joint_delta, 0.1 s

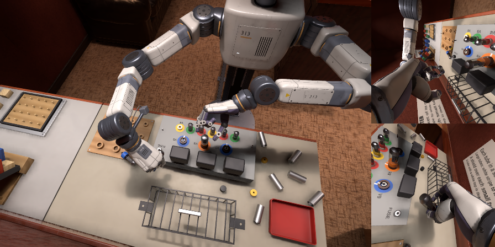R joints 79 42 -61 61 98 -83 -53, 660 -289 166, -1 -6 -100, 36 93 -6, 15, tips 15 26 124, 16 67 125, 7 45 62, -10 43 56, -22 41 51. L joints 101 22 -91 104 70 -37 -26, 553 -122 266, 72 -22 -66, 28 96 -2, 31, tips 15 -15 124, 15 -79 125, 6 -44 74, -10 -40 66, -21 -39 60. Torso joints 665. Base. Camera 837 -103 854, -45 -14 -88, -23 97 -4

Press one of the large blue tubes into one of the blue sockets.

R533455487498552463585485t500510498i500490498m500500500r500500500l501499500 L509509501487519535420501t499501500i500500500m500500500r500500499l500500500 T498 B500500500
